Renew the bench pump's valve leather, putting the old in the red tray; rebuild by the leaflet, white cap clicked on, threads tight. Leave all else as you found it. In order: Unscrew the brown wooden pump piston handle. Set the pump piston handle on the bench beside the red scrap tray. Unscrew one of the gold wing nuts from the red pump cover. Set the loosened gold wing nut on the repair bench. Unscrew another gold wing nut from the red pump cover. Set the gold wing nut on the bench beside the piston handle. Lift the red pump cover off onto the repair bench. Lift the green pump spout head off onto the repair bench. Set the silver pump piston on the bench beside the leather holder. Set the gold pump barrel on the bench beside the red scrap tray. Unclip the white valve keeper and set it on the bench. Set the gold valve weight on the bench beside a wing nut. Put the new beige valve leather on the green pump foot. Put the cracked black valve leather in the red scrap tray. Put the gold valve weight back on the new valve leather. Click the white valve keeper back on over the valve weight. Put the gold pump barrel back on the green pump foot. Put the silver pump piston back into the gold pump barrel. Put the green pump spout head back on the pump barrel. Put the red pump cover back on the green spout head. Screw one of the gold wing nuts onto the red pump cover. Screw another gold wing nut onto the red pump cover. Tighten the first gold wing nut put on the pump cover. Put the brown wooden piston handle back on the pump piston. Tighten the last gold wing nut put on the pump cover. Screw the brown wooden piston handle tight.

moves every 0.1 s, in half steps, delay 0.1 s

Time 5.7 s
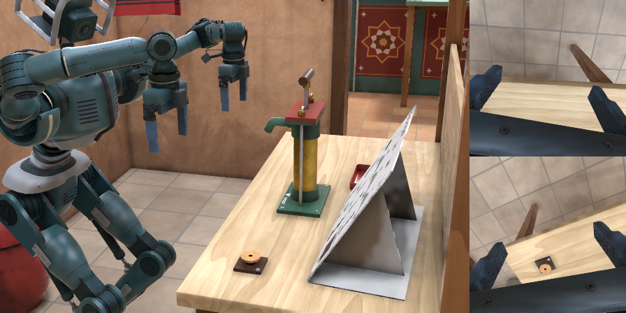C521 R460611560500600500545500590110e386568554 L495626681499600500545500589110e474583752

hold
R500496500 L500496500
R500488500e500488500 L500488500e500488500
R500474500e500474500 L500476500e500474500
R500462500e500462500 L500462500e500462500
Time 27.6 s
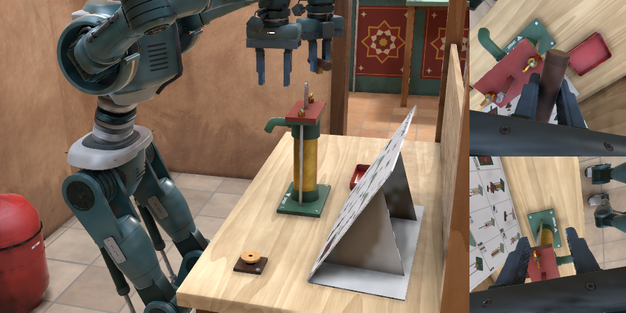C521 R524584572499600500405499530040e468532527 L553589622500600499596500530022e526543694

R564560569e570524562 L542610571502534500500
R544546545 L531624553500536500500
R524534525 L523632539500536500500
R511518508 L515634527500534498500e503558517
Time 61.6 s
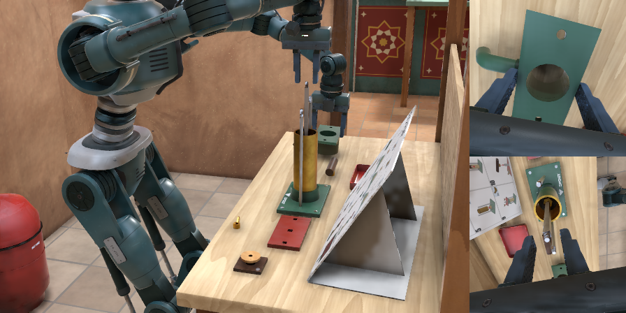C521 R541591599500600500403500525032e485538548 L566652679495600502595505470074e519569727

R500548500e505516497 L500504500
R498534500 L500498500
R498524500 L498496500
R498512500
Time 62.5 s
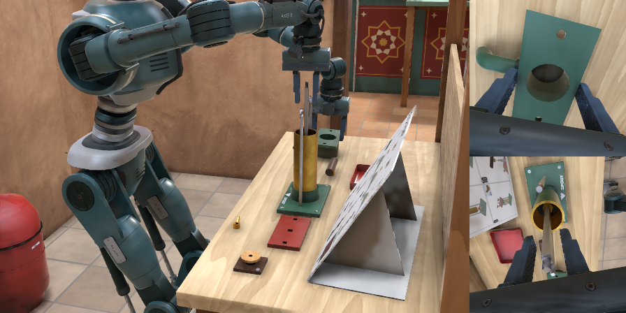C521 R541602599500600500402500521032e487543546 L566654679495600502595505470074e519570726

hold
L500504502
hold
hold
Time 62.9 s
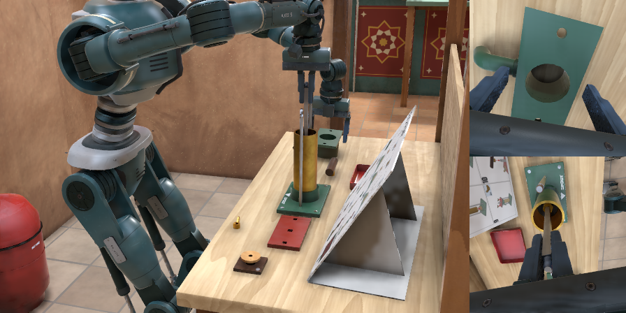C521 R541601599500600500402500521010e487543547 L566655679495600502595505470094e519571726

hold
hold
hold
R502500500 L500502500
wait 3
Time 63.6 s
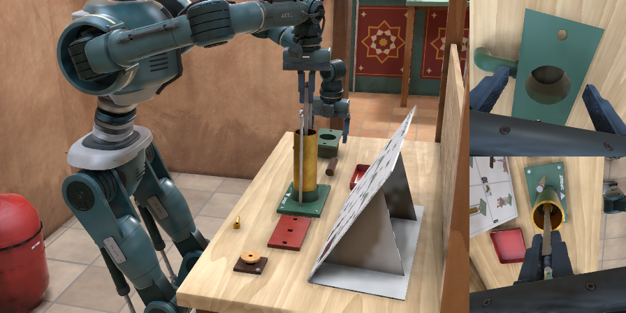C521 R541601599500600500402500521010e487543547 L566655679495600502595505470094e519571726

R500484500 L500486500500500500488
R500464500 L500470498
R500438500 L498442489
R500426502 L491424474
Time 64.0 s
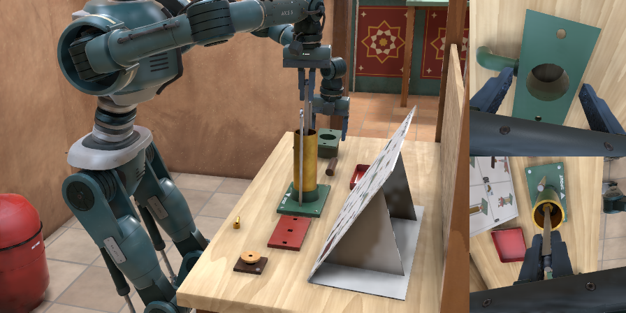C521 R541598599500600500402500521010e487542547 L566653679495600502595505470082e519570727

R500418500e490462512 L482416446e506462491
R500416500e489460514 L474418422498500498500e515462474
R500416500e489462516 L469428405e520466461
R503422496e491468517 L467440396e524474450
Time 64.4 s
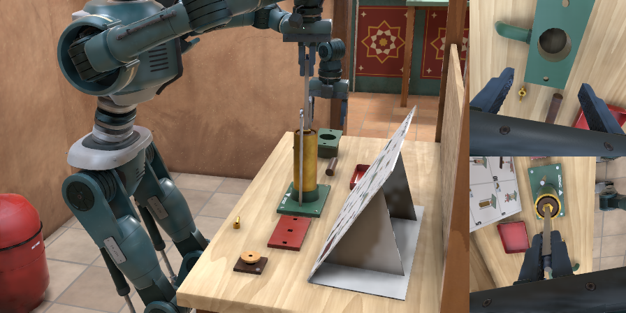C521 R541582599500600500402500521010e485535549 L563636669496600502595504470082e520563725

R516434481e495476517 L463450391498500500500e526478438
R532452459 L464454389498500498500e525480431
R542476437 L462458387e522478425
R540504418 L464462387498500498500e519480418
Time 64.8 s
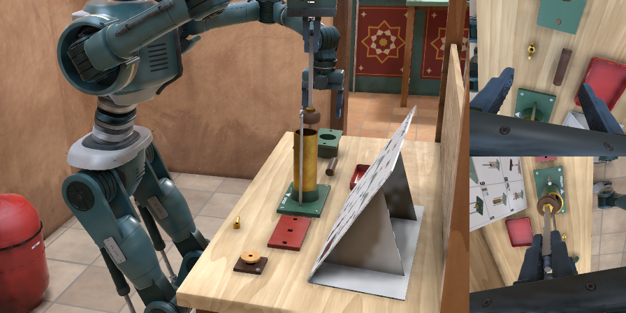C521 R544569595500600500402500521010e484530553 L556625647497600501595503470082e525558713

R519536398 L462464387e517484412
R493556385 L463466385e511486408
R473570385500504500500 L460470387498500498500e506488405
R462574387 L462474389e498484404
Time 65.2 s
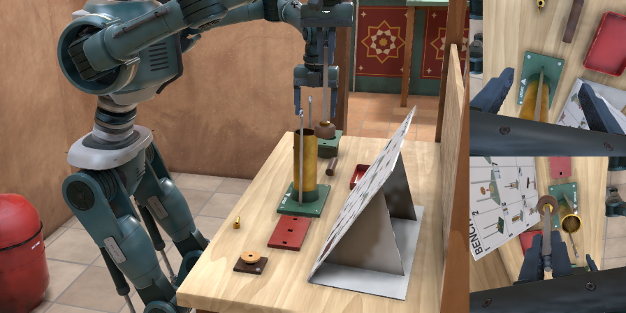C521 R548575576500600500402500521010e482534543 L548617623498600501595502470082e529554694

R455576394500504500500 L467482404
R452576397500506500500 L474494424498500500500
R450578399500506502500 L483504450
R450580399500506502500e438536438 L491512474
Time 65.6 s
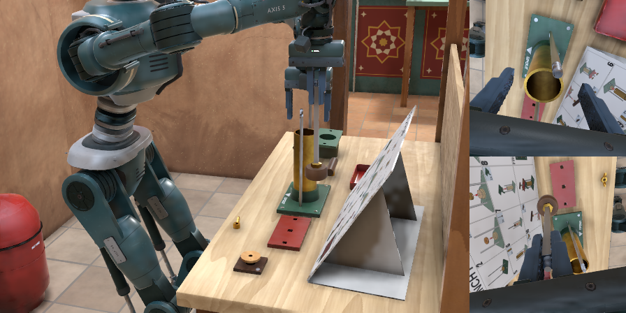C521 R539593550501600500403501525010e467545520 L541614601500600500595501470082e528553674

R451582401500506502500e435536445 L498510491
R453582406500506502500e441538454
R459578417e450536464
R467568435500502500500e462530475 L500500500
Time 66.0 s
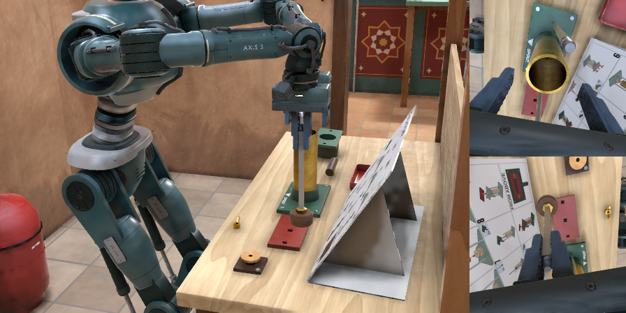C521 R529611530500600500404500528010e455553510 L540615599500600500596500470082e528554673

R478552457500502500500e478520486
R488534479
R497514493
hold
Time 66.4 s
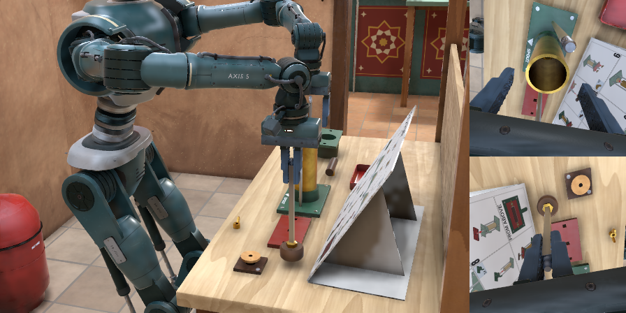C521 R525621522500600500404500529010e451556508 L540615599500600500595500470082e528554673

hold
R500498500
R500500500 L500504500
R500508502 L500520500
R501516504498500502500 L500538500
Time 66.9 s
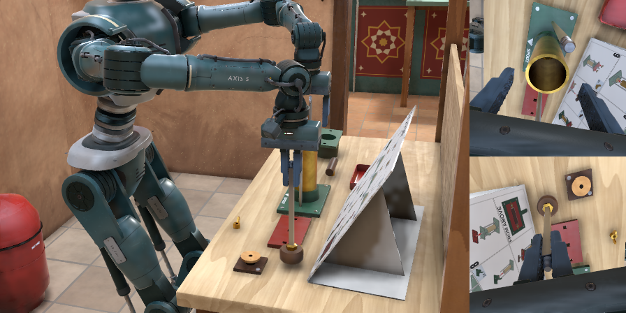C521 R525621522500600500404500529010e451556508 L540615599500600500595500470082e528554673

R501516504 L498544500
R500512502 L498538500
R498506500 L500526502
R498502500 L500518502
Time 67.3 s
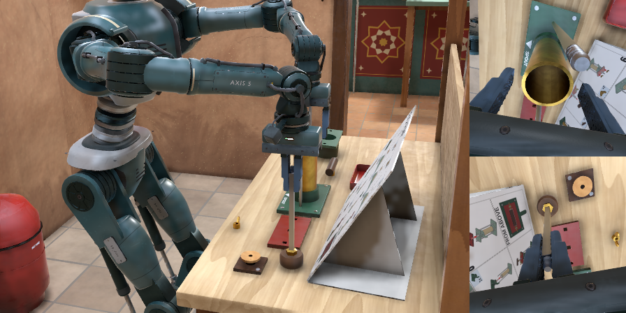C521 R525625522500600499404500529010e452557508 L540624599500600500595500470082e528559673

R500502500 L500508500
hold
hold
hold
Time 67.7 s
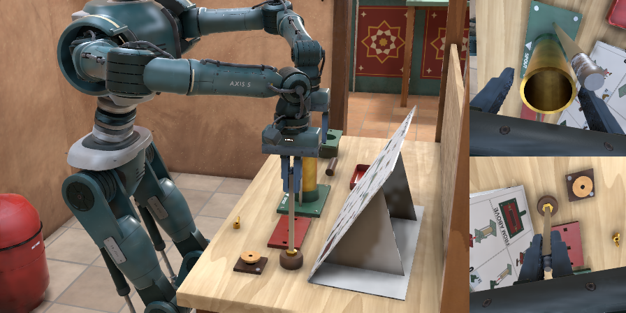C521 R525625522500600499404500529010e452557508 L540626599500600500595500470082e528559673

R500498500
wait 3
R500500500500500500522 L500500500500500498466
hold
L500500500500500500500
hold
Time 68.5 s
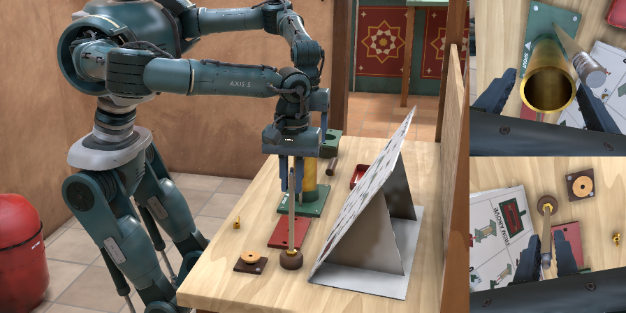C521 R525625522500600499404500529022e452557508 L540626599500600500595500470072e528559672

hold
hold
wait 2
R500486500500500500504 L500484500
R500470500 L500464500
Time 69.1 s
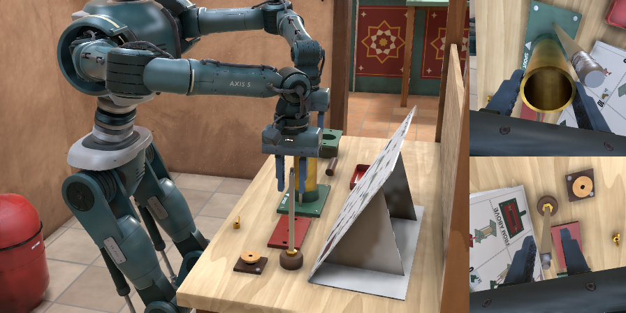C521 R525625522500600499404500529032e452557508 L540626599500600500595500470060e528559672

R498444502 L500436500
R497424504 L500414500
R497418514499492496500 L507412497
R498430530497480493500 L520422494
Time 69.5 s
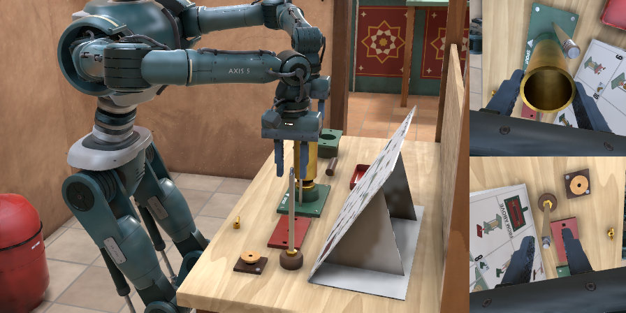C521 R525615522500600499404500529036e451554508 L540616599500600500595500470060e528555673

R498460563494464489500e494478501 L545448486e491478474
R499492593491450484500e500484502 L574470483e489492461
R497520613484434479500e506496503 L592490509e496506479
R497538622480424476500e517504507 L593502546e504510511
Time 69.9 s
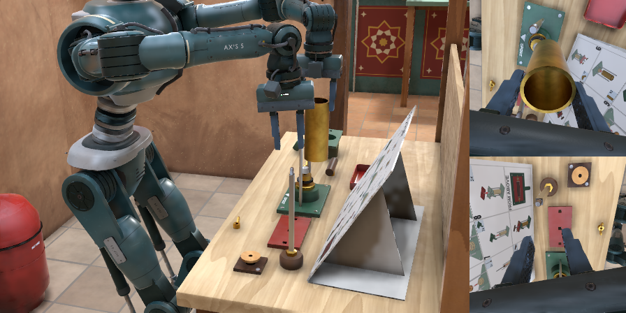C521 R525605534508600496401509506036e450550508 L549604597500600500595501470060e526551668

R497548622474418475500e532506514 L588510586e511508549
R497554622468416476500 L579514611e517510572
R500556618464418477500 L568518623e514510588
R500560618461422480500 L559520627e510510589
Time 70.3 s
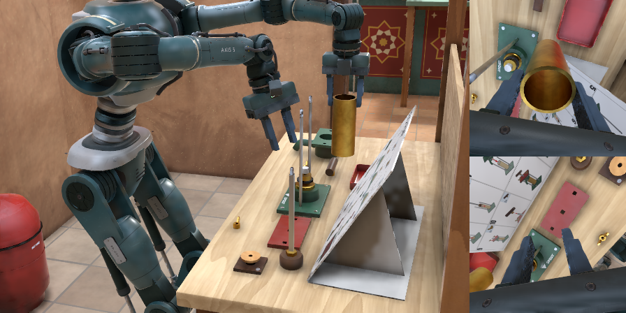C521 R524616562533594488421520442036e460551513 L569608615500600500595500470060e529554681

R502560616461430482500 L555522628e504512586
R505560615462438485500 L552526626502500498500e499516579
R509562614468452488500 L552540624e497520569
R519560605477468492500 L548552615e495528558
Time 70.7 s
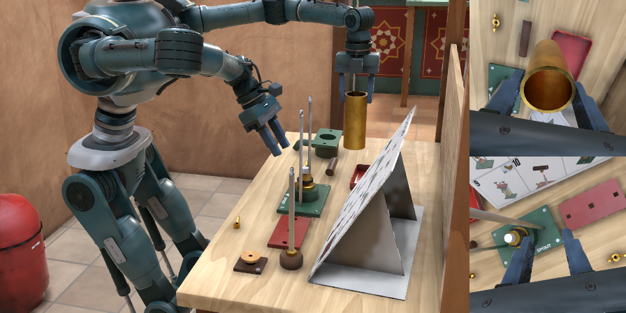C521 R525627583549586484456508411036e475553525 L579613638500600500595500470060e529556694

R532554581489484496500 L536564590e497534540
R543540553 L523566559e498532522
R558524517 L511554530e501524506
R565512490 L504532511e502514498
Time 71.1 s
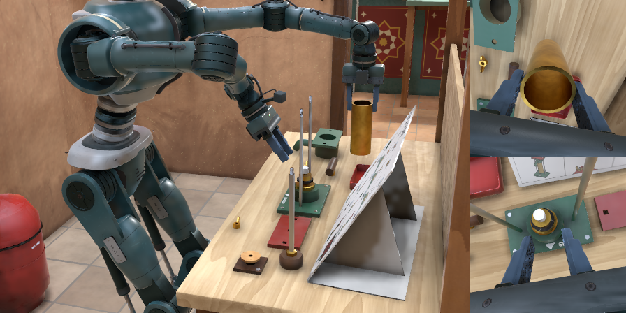C521 R531638601555582482470499404036e489560544 L587627658501600500595499470060e528563703

R554504482 L500512502
R535500486 L498500498
R518500493
hold
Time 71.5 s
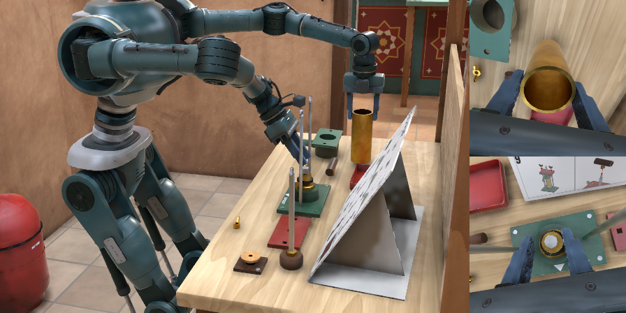C521 R543640599554582483470500405036e489562545 L588632659501600500595499470060e528566703

hold
R498498500
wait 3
R498498500 L498492500
hold
hold
R498500500
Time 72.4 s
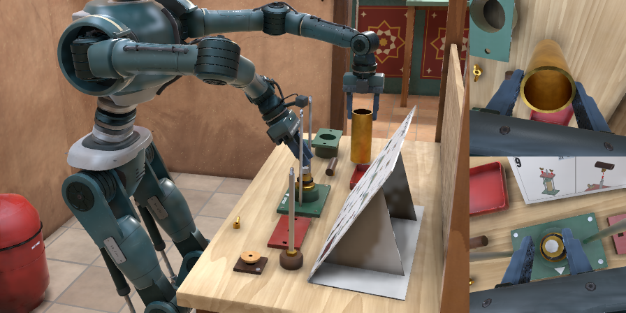C521 R543640599555582483470500405036e489562545 L588632659501600500595499470060e528565704

hold
R496506499 L500498500
R496518499 L498508500
R496524499 L498514500502500502500
R498524500 L498510500
R498518500 L500502498500500500500
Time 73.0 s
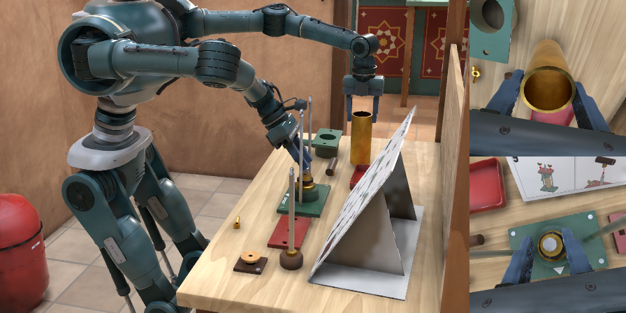C521 R542643599554582483470500405036e489564545 L588635659500600501595500470060e528567703

R498514500 L500500500
hold
R500502500
hold
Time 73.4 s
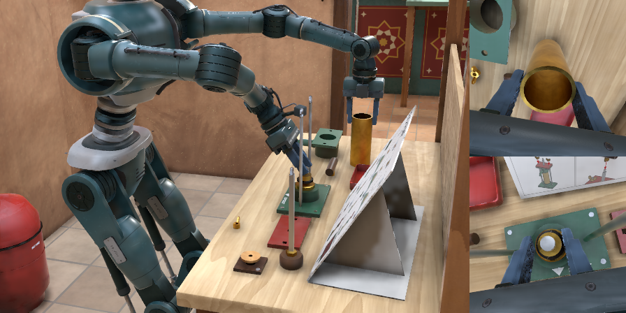C521 R542646598555582483470500405036e490566545 L588635659500600500595500470060e528567702

hold
R500500500500500498471 L498504500502500500522
L498506500
R500500500500500500500
L500500500
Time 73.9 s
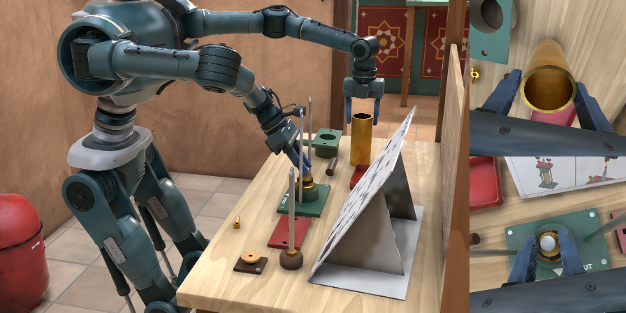C521 R542646599555582483470500405018e490566545 L588636659500600501595501470074e528568702

L500486500
L500470500
L500462502
L500466500
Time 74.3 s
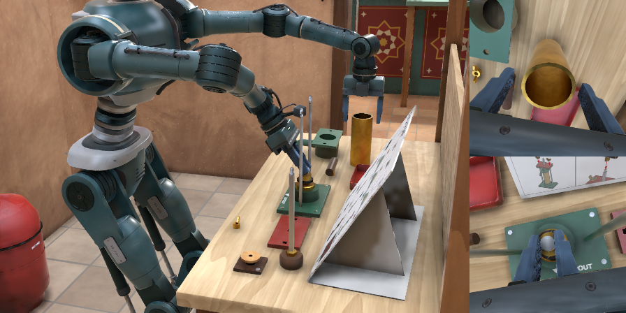C521 R542646599555582483470500405017e490566545 L588633659500600501595501470082e528566702

L500478500
hold
hold
hold
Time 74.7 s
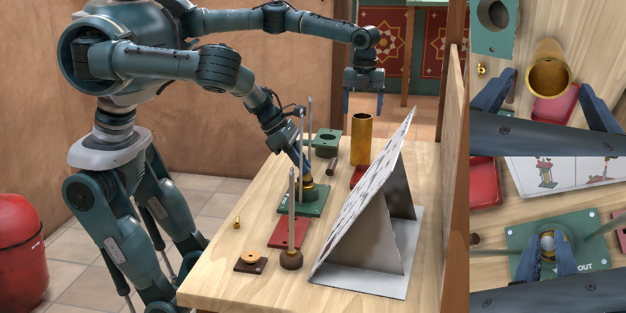C521 R542646599555582483470500405017e490566545 L588628659500600501595501470082e528564703

hold
hold
L502502500
R502500498
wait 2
R502482498 L489490494498504498468
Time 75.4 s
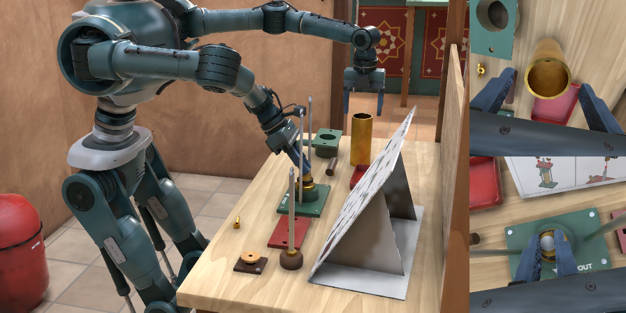C521 R542646599555582483470500405017e490566545 L588629659500600501595501470082e528565703

R498464500 L472482489499512496500
R483450505 L443482477498524489500e486480550
R464454509 L417492466497536485500e483478558
R441470509 L394502456498552479500
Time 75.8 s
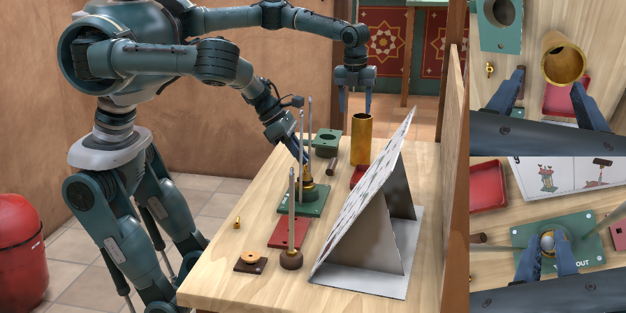C521 R540639599555582483470500405017e489562544 L580626655505600500591495459056e527562709

R418492503 L383508451501566476500
R410518471500504500500 L376512446504576470500
R414536429500508502500 L377516442506580467500
R426548396500514502500 L378516436513580464500
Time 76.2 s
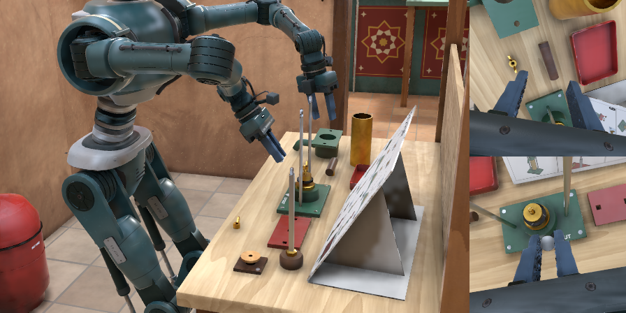C521 R521640593555582482468500405017e485561536 L552628644526596493553480417050e523560719

R439554381500518500500 L379516430517580463500e520492449
R448558374500522500500 L387510420519574463500
R454560375500524500500e406552413 L399506408521568463500
R458562388500522500500e401562422 L425502390522560468500
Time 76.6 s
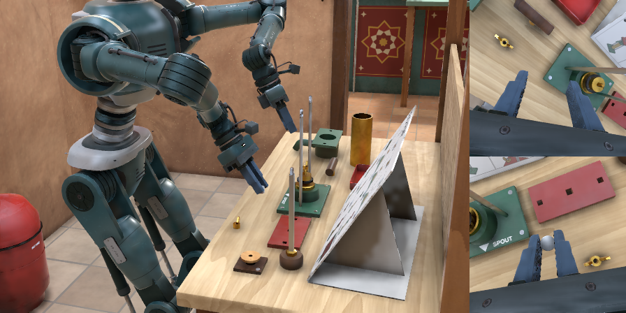C521 R511650571552582475457500410017e474565523 L532630630544589487503484401050e526559710

R465560406500516500500e403564441 L458500376522548472500
R479548439498510500500e435544465 L505510389514530480500
R488538465498506500500 L540526408508516489500
R496520489 L569540438
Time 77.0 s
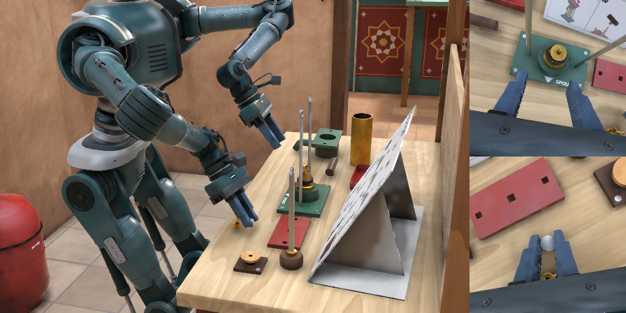C521 R505661554549582470447500415017e456577510 L526632607555582483472500404050e529558679

R498508498 L578548462500502500500
L567540480
L547528488
L523514496
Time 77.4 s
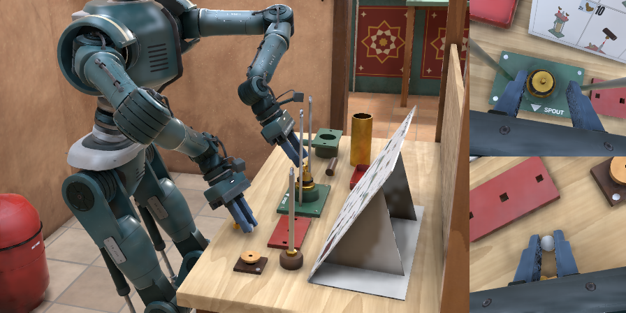C521 R505663553549581469447500415017e455579510 L540640599555582483470501405050e529564673

L508506500
hold
hold
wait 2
R500510500 L501518504
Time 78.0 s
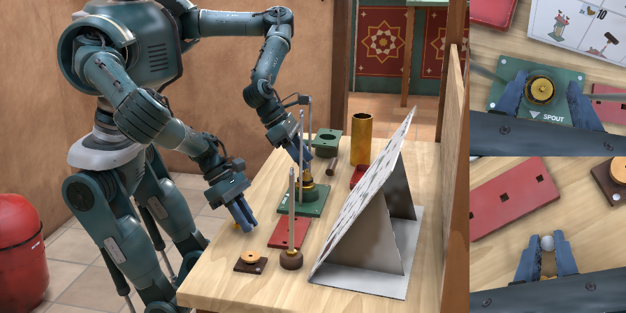C521 R505663554549581469447500415017e455579510 L542642598555582483470500405050e529565674

R500520502 L501534506500500502500
R498520502 L501540506
R498514500502502500500 L500532502
R500508500 L500522500
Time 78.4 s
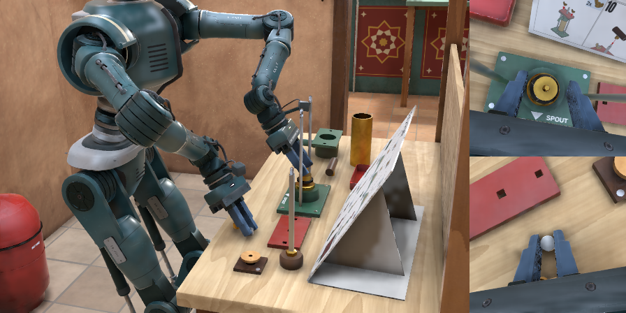C521 R505666554549581469447500415017e456581511 L542647599554582483470500404050e529568674

L498514500
R500506500 L500508500
hold
hold
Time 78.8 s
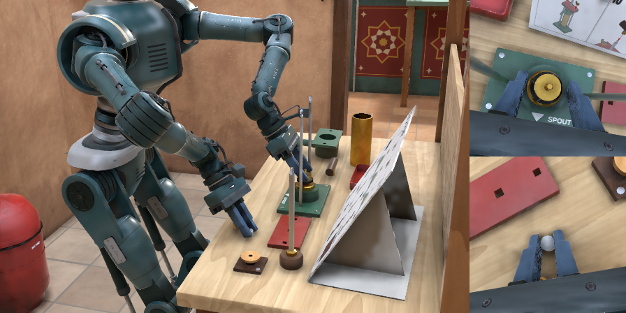C521 R504666554549581469446500416017e456581511 L542650600554582483470500405050e528571673

hold
R500504500500500500519 L500500498500500500467
R500502500
hold
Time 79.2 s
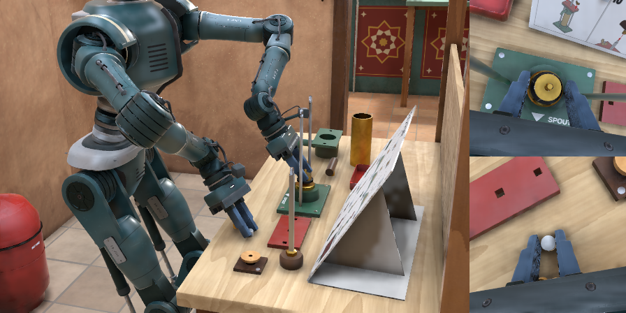C521 R505666554549581469446500416024e456581511 L542651599554582483470500405040e528571673

hold
hold
hold
R499486496500500502522 L500484500
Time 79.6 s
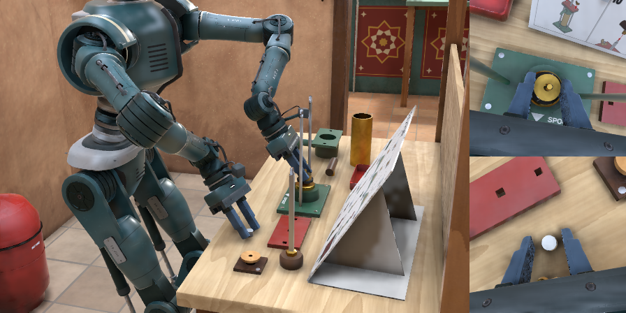C521 R505666554549581469446500416036e456581511 L542651599554582483470500405031e528571673

R498468491 L500464500
R500448469502506500500 L500442500
R499444441502514500500 L493434503
R500450404500522500500 L470442511
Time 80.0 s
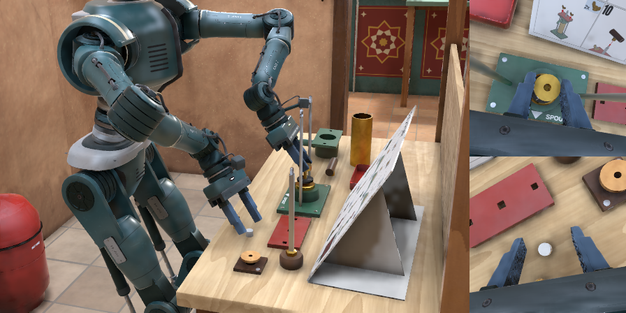C521 R504659549548582468444500417058e453577509 L542642599555582483470499405031e529567674

R500464380500528502500e426460470 L443462522e501470506
R501482378500528502500e435468478 L433486540
R499500396500522500500 L440508562
R498516435500514500500 L464530593500494500500
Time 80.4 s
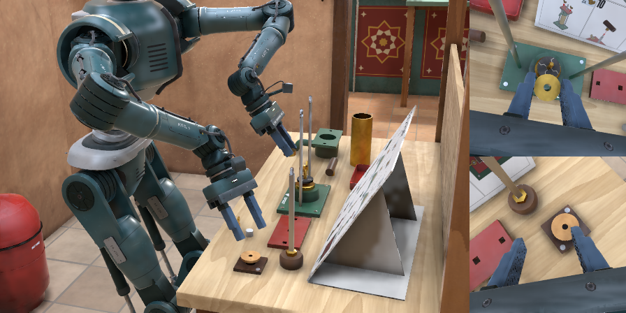C521 R504653526540582460430500429058e438569503 L531636605555582483470500405031e529561677

R498522467 L490546616500488500500
R500516490498502500500 L515554627500482502500
L525554627500480502500
L530556624502478500500
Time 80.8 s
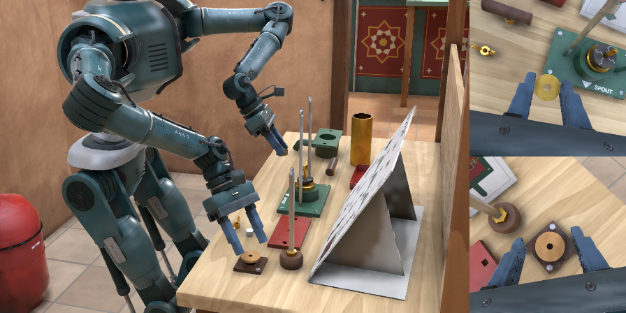C521 R504656520539582458426500432058e435570502 L529645629556582487479499402031e530565693

L531558618502478500500e474542605
L529560603500482500500e462562607
L523556584500486498500e464552583
L514544554e478528543
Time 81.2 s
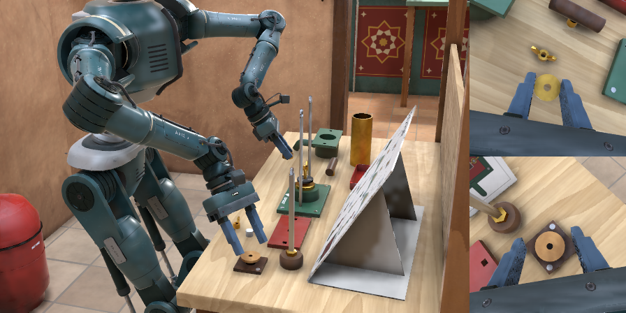C521 R504656520539582458426500432058e435570502 L535657652556582495493499400031e524573715

L505532525500496500500e486524520
L502516509e492516509
Le498510502
L500500498
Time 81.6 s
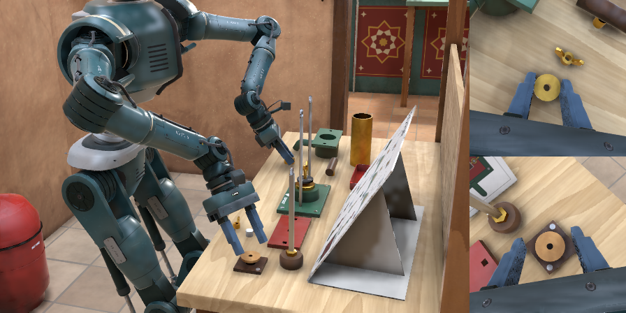C521 R504656520539582458426500432058e435570502 L536663657557582497496499400031e521579721

hold
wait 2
R500512502 L500508500
R499524504500502500500 L498516500500500498500
R500528502 L498518500
